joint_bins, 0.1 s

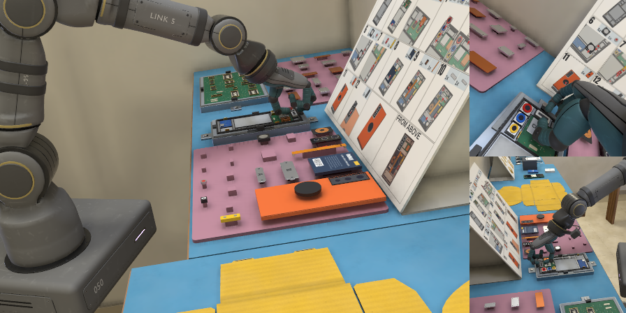R joints -24 11 10 105 -4 25 22, 464 290 20, -5 21 -98, 95 31 2, 6, tips 15 25 90, 16 51 92, 6 37 56. Torso joints 367. Base. Camera 667 -633 352, -32 86 -39, 95 28 -14

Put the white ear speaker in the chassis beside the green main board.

118 130 121 127 105 129 146 22 128 129 128 128 129 128 128 128 128 128 128 128 128
